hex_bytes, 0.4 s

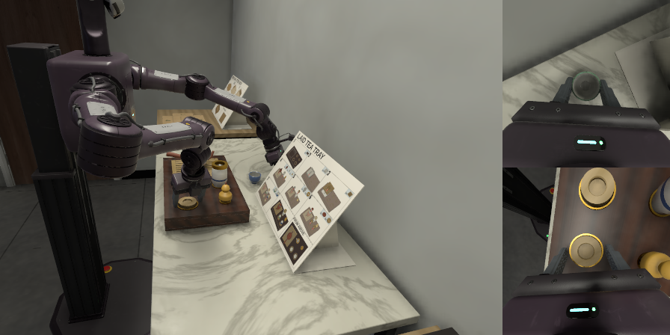R -171 521 825, -19 92 33, 86 0 50, 73. L 181 559 1133, 45 88 -12, -26 0 -97, 51. Base. Camera 596, 3 43 90, 100 -7 0

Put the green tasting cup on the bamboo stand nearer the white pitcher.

8117FF7607E480485156182180677B7F37F381EA07800800800
